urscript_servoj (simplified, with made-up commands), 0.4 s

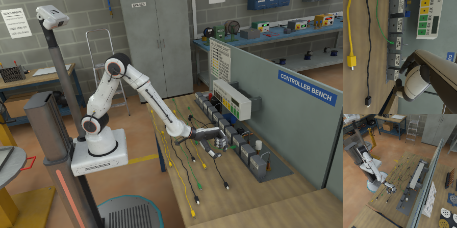R joints 23 28 122 -8 -39 -43, 684 -256 120, 45 -64 -62, 84 54 4, 10, tips 24 44 155, 25 90 157, 9 62 105, -14 57 93, -30 55 85. Torso joints 546. Base. Camera 278 -1170 912, 15 87 -47, 97 -22 -11
servoj([0.4086, 0.4875, 2.1339, -0.1427, -0.6747, -0.7423])
rq_move(235)
set_thumb([0.024, 0.044, 0.155])
set_index([0.025, 0.090, 0.157])
set_middle([0.009, 0.062, 0.105])
set_ring([-0.014, 0.057, 0.093])
set_little([-0.030, 0.055, 0.085])
set_torso([0.546])
set_base([0.000, 0.000, 0.0000])

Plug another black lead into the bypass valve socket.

servoj([0.4158, 0.5170, 2.0642, 0.2798, -0.5481, -1.0114])
set_thumb([0.024, 0.043, 0.155])
set_index([0.024, 0.090, 0.157])
set_middle([0.009, 0.062, 0.104])
set_base([0.000, 0.000, 0.0001])
